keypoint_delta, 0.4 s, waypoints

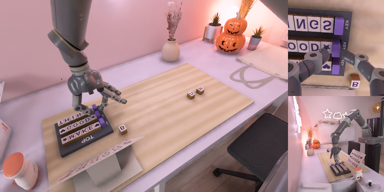R -216 430 419, 0 100 -1, 85 0 53, 22, tips 0 -24 176, 30 116 164, 0 21 178, -30 113 166. Base. Camera 510, -3 66 75, 100 5 0

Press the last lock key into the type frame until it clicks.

R486499489508502508501500503t500500501i500508493m500500500r500511491
